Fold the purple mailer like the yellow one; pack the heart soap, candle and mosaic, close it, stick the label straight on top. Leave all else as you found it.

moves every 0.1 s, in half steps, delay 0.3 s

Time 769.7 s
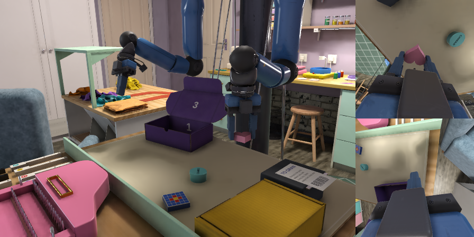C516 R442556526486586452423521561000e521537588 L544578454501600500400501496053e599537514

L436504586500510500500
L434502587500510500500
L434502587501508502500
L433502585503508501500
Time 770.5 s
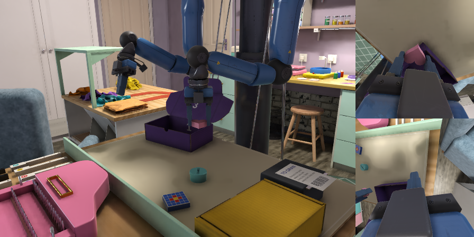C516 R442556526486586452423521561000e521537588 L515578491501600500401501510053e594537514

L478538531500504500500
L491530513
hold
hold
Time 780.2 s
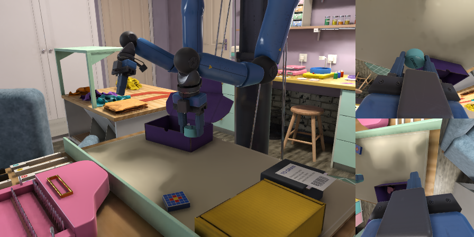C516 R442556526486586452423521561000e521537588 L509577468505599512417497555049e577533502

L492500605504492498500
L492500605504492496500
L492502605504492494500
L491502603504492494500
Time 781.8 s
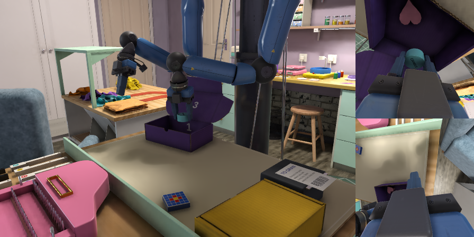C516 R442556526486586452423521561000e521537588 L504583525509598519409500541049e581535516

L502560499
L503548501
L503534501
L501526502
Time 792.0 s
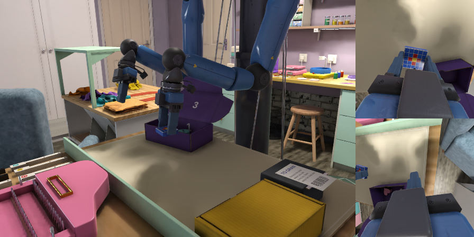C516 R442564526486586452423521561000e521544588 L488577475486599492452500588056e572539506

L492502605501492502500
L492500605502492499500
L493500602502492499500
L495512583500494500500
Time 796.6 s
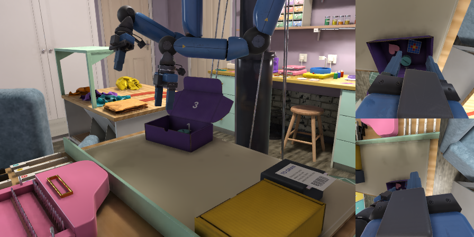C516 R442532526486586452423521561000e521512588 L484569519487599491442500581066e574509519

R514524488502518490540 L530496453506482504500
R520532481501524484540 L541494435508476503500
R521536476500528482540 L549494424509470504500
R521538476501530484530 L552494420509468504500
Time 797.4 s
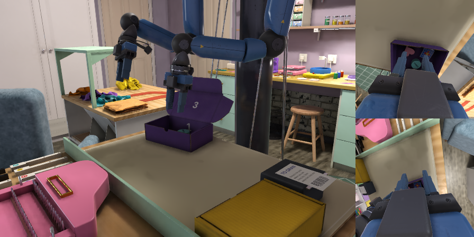C516 R447542519487589456447531579042e523512589 L497567498485599496422490561042e587511514

R521538479500528482500 L548494422509468504500
R521538479500530482500 L550494421509468504500
R522538478500530482500 L549494419509468504500
R522538478500530482500 L550494421511468504500
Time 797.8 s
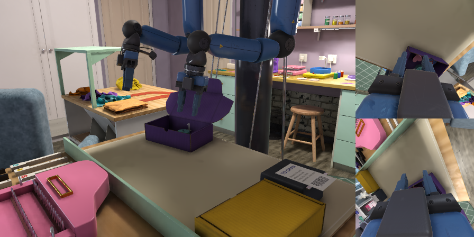C516 R452550514491591459470536588042e523512589 L508565480481598500410483539042e595512514

R521534479501528484500 L550494421511468504500
R518528482502522486500 L549492419509468504500
R514522488501516488500 L546494426506470504500
R507512496 L538496438505476502500
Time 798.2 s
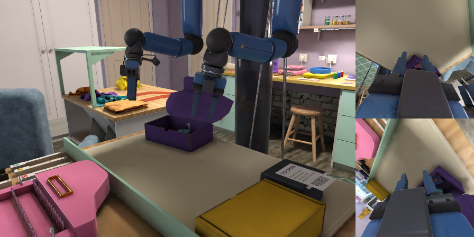C516 R456558508494592462497538592042e522512589 L518563462478597504404477514042e597512513

L529498459505484502500
L513498482
hold
hold
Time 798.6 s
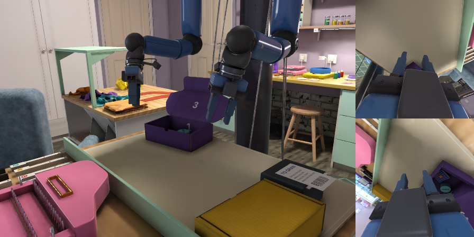C516 R458562506497593463508537592042e520512588 L527562446474596505404474493042e595512510

hold
hold
B499499500
B493495501
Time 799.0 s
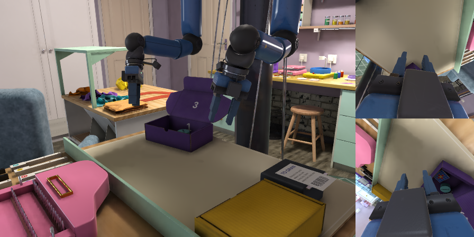C516 R458562506497593463508538592042e520512588 L528562445474596505404474491042e595512509

B484489502
B475483504
B469477505
B463473505
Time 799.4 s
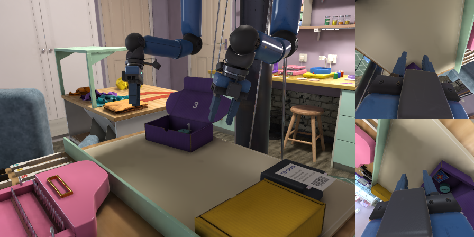C516 R459562507497593463508537593042e520512589 L528562446474596505404474491042e595512510

B460471505
B459471506
B461471506
B465474506
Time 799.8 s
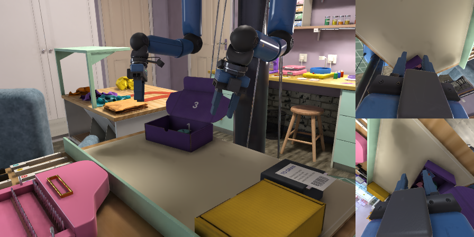C516 R461562522497593463507537593042e522512605 L531562461474596505404474490042e598512527

B470478505
B476483503
B484489502
B493495501
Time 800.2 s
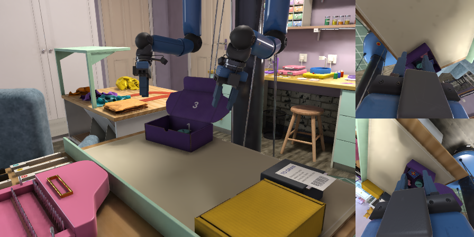C516 R464562544498593462505538592042e523512625 L536561485473596504404474488042e600512549

hold
hold
hold
hold
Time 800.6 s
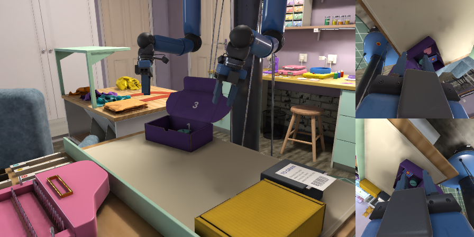C516 R465561551498593462505538592042e524512634 L537561493473596503404474488042e602512558

hold
R509502518500506496500 L510500520501492502500 B500500500
R518510527500514491500 L518508527506482504500
R526514534501520488500 L528516533509472504500
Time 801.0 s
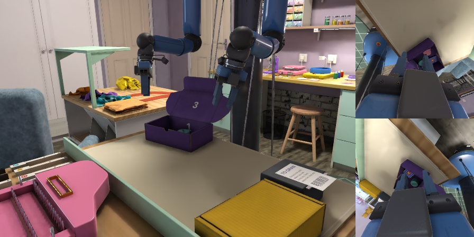C516 R465562549498593463505537593042e524512634 L537562491474596504404474488042e601512558

R530516538502524486500 L532518538509468504500
R534514546501526484500 L536514545511466504500
R534510550500528482500 L539508546512466505500
R534506550500528482500 L539506546510466506500
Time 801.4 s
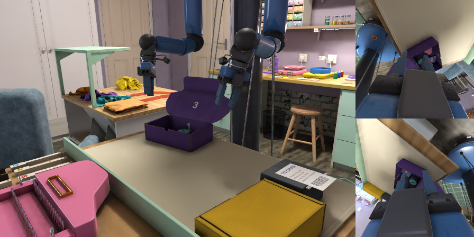C516 R469564555500593463518536591042e527512637 L541564497471596504408473471042e605512563

R533506548501526484500 L538506544510466506500
R532506546501526484500 L538506544512466505500
R533506544501526484500 L538506539511466504500
R529506539502520486500 L533506535508472503500
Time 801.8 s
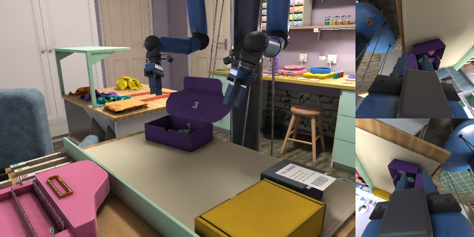C516 R476565565505593463541532585042e535511644 L549565506466594503420473446042e613512575

R522506531502514490500 L525504528506478504500
R512504519500508496500 L515504517504488503500
L505502506
hold
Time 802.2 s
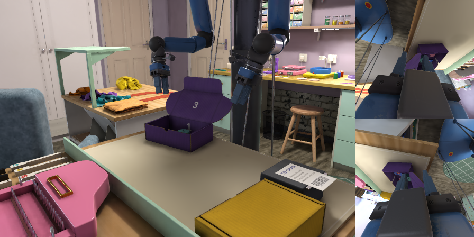C516 R482566574509592462559525577042e543509649 L556566514462593502436475427042e618509587

hold
R501502502
hold
hold
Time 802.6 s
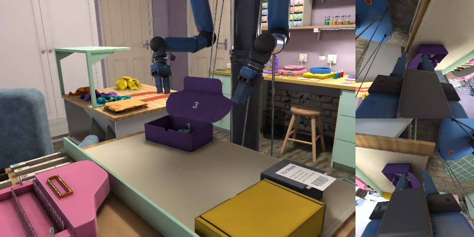C516 R483566575509592462561525575042e545508650 L557566515462592501439475425042e619508589

L505504502
L505504502
hold
hold
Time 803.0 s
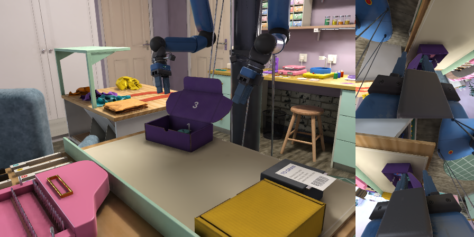C516 R483566575509592462561525575042e544508649 L557566515462592501439476425042e619508589

R519502488 L483502515
R535502471500500500460 L464502527500500500460
R532498461500500500460 L456498524500500500460
R520494459500500500460 L456494511500500500460
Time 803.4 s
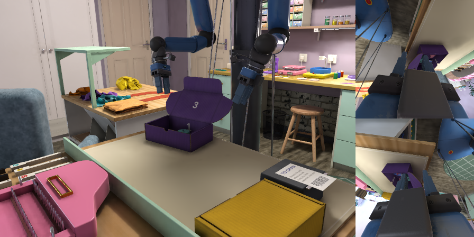C516 R483566574509592462561525575042e544508649 L557566515462592501439476425042e619508590

R498488461 L462488490
R481484462501500497472 L467484474
R477488467506500495500 L474488471509500496472
R478494473514500488500 L478492473514500488500
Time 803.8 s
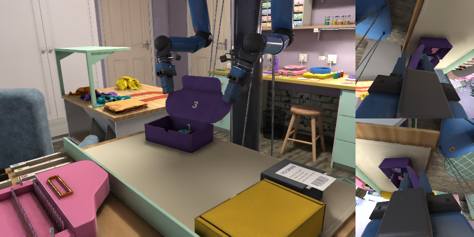C516 R489565566509592463561525575021e540509652 L547565519462593501438476425035e622509585

R483502479522500482500 L481498476521500483500
R485508483529498477500 L482504478527502478500
R485514483529494474500 L483508479532504475500
R485518483529490474500 L484512481531506473500
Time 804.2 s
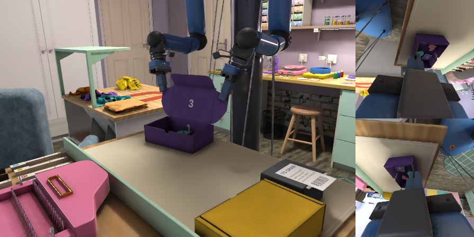C516 R483561558514594468563517576002e531511643 L541561512466594507438483424003e615511575

R488522486524482477500 L485514483527514478500
R490522485516474483500 L483514484520524486500
R491516487504470491500 L485510487509530496500
R496512491496468497500 L488506495500534504500
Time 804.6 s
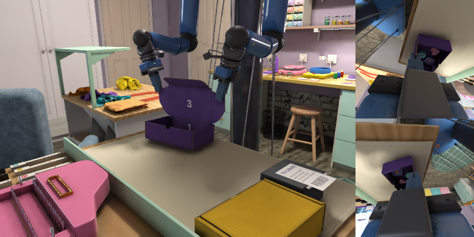C516 R479560553530595489560491580002e517512626 L537561507482594528434510426002e601512559

R501510497492466502500 L492504502496536509500
R504508498490466503500 L493504504494536510500
R503508496491464504500 L493504504496536509500
R503508496493464504500 L491504504495536507500
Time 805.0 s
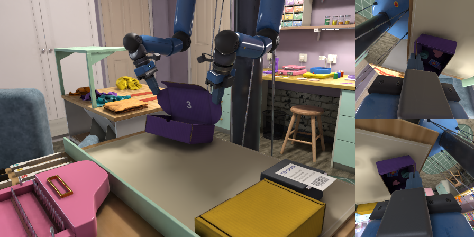C516 R477561549539592499538485591002e509510616 L534562504492592538419516444002e593510548

R504508496493464504500 L491504504495536507500
R506506495491464504500 L492502506493536508500
R506506495490466507500 L493502508493536508500
R507504496490466507500 L493502508493536508500
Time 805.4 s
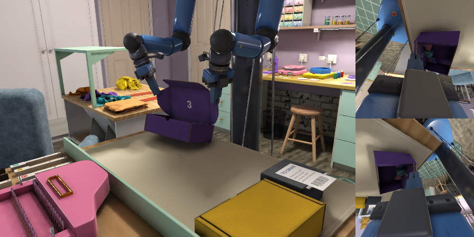C516 R478561548537593503513491599002e508509614 L532562504496593537406509467002e591509547

R507504496492466506500 L491502509492536506500
R507506496492464506500 L491500509492536506500
R510504497492464506500 L489500510492536506500
R510504497493464508500 L490502512492536506500
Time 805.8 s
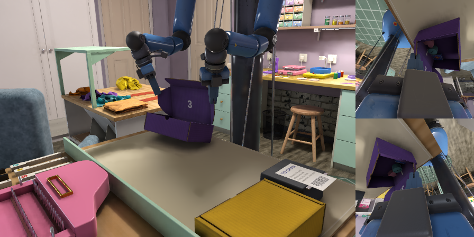C516 R479561546533594506486498599002e508509612 L530561505500594533400502493002e589509547

R512504496495464507500 L493502513491536504500
R513504496495466507500 L493500513491534504500
R514504497495466507500 L493500513491534504500
R513506500495464507500 L491500513491536504500
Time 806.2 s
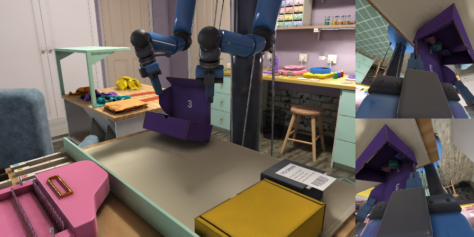C516 R480560545526596510460502592002e509509611 L528561506505596528402499521002e588509548

R513506500495464507500 L491500513491536504500
R513506498496466506500 L491500513491534504500
R511506499496470506500 L493500513493528504500
R509506500498476505520 L494502510493522504520
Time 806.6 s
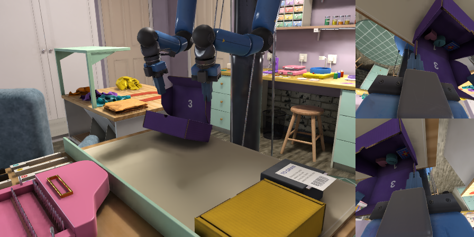C516 R483560543518598512437502578002e511509611 L527560508509598520411499546002e587509549

R505508502499486503500 L496502506495514503500
hold
L501502502499500503500
R502502504
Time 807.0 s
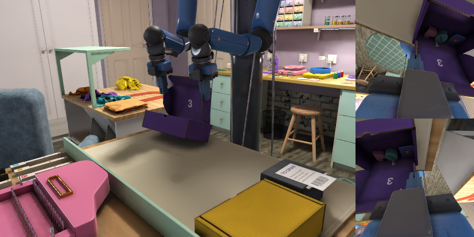C516 R485559542511598514423500564003e513509611 L525560510512598514422500563002e587509551

hold
R504500503497500499500 L502502504
R507500496495502494500 L496502504505498506500
R509500491489504487540 L488502508511496513540
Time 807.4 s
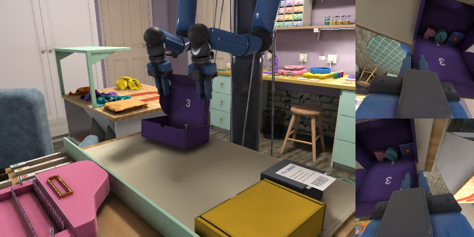C516 R485560542512598514422500563022e513509611 L525560510511599513423500564022e587509552

R507500492486504480540 L487500506518496518540
R505498493484506472540 L493498504522494522540
R504498496483506471540 L496498502525492523540
R503496496481506471540 L497496504525494523540
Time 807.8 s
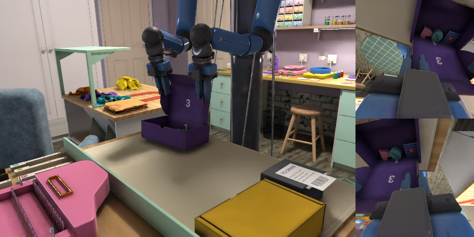C516 R486560541516598509424507564022e513509612 L524560511506598517422494562022e588509551

R505492497483508471540 L496492506525494523540
R507488496483508471540 L495490507525492523540
R507482492482508473540 L492486506523492524532
R509480491482508473540 L489482505522492522500
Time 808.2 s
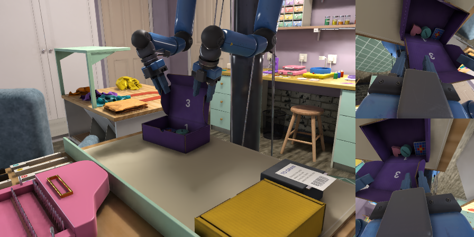C516 R486559539539592494432534565023e511510614 L522558511486592537423467554055e590509549

R509478491483508471536 L489478505524492521500
R507478492483508471500 L489476505525492523500
R506478495482508473500 L491478504523492524500
R505478497480508474500 L494478505522490525500
